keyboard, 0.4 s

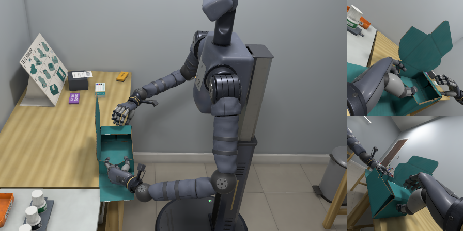R -176 985 1409, -28 68 -68, -24 -74 -63, 58, tips 15 10 125, 21 82 126, 4 83 126, -13 83 122, -28 85 109. L -173 1007 1176, -15 10 98, 99 7 14, 37, tips 26 -11 125, 18 -83 126, 6 -44 73, -10 -41 65, -22 -39 58. Base. Camera 1880, 4 54 84, 100 -7 0

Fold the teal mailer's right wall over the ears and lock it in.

R> a4 f2 s17 i8 q14 l2 x1 L> z4
